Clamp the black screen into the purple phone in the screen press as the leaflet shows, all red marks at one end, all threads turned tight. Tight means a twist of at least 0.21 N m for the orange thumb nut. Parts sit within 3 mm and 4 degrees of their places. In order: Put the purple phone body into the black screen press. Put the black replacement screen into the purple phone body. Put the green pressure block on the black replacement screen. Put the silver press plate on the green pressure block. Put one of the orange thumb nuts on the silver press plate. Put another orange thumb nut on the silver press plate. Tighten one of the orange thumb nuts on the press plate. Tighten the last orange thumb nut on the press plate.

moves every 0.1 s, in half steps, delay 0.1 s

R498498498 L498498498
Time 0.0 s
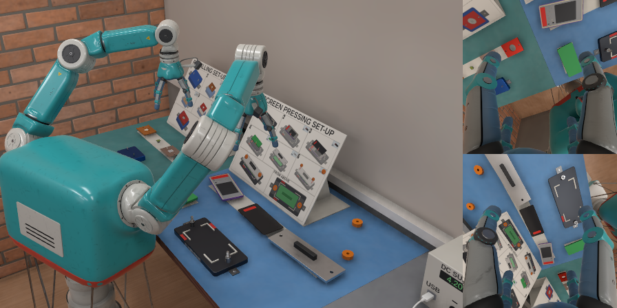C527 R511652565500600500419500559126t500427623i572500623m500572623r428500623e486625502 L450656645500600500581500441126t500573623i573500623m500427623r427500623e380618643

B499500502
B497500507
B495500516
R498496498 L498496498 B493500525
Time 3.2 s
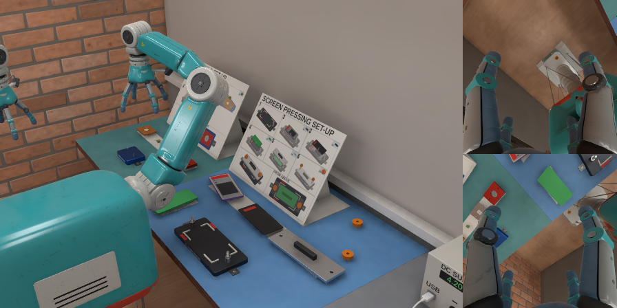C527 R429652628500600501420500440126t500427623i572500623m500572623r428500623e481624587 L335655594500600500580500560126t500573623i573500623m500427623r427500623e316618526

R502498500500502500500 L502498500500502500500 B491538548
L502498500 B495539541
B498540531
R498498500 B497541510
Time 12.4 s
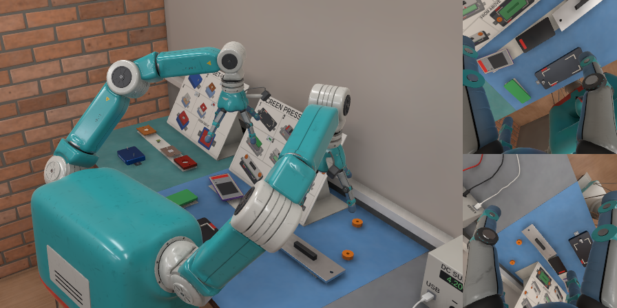C527 R546652491500600500429500571126t500427623i595500609m500572623r405500609e513625433 L499655580500600500571500430126t500573623i596500609m500427623r404500609e429618588

R501520490500482500500t500507500i501500499m500493500r499500499 L495514514500494500500t500492500m500508500
R501546478500460500500t500512500m500488500 L492534532500488500500t500488500m500512500
R502570468500436500500t500511500m500489500 L491554550500480500500t500489500m500511500
R502582462500418500500t500509499m500490499e559594441 L491566560500472500500t500491499m500511499
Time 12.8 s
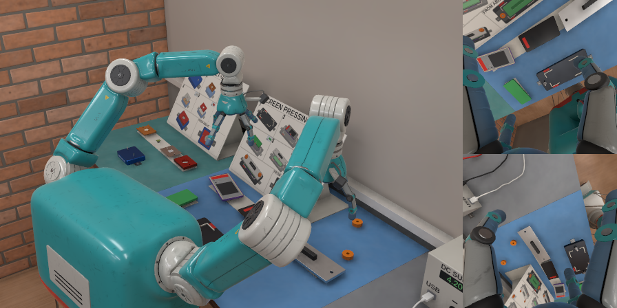C527 R547661487500600500413500549110t500438623i596500608m500562624r404500608e519634426 L498663586500600500577500436110t500562623i596500609m500438624r404500609e427619594

R504580466500414500500t500506500m500490500e539580450 L489566564500468500500t500494500m500511500
R501570474500418500500t500505500m500489500e496534464 L489564560500468500500t500495500m500504500
R499564478500420500500t500505500m500495500e463498470 L489564560500468500500t500495500m500505500
R501572480500412500500t500506500m500496500e467498474 L487572565500462500500t500501500m500504500
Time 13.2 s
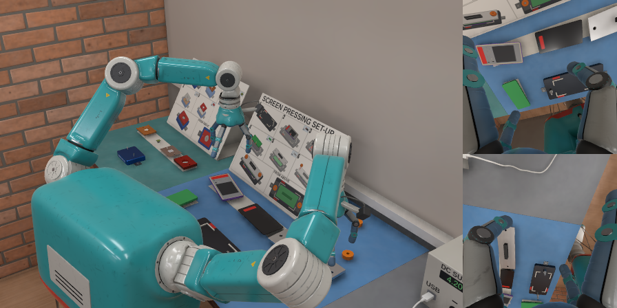C527 R548677481500600501401500489092t500445623i596500608m500551623r404500608e520643417 L496677599500600500590500456095t500554623i596500609m500446623r404500609e424621602

R503580490500402500500t500508500m500496500e491514484 L486578573500458500500t500494501i498500502m500518499r502500502
R503578510500398500500t500501500i499500501m500492499r501500501 L488584575500456500500t500498500i501500500m500501500r499500500
R504568534500398500500t500496500i500500501m500499500r500500501 L488584575500456500500t500499500
R503552556500396500500t500501500m500499500 L486584577502456500500t500499499
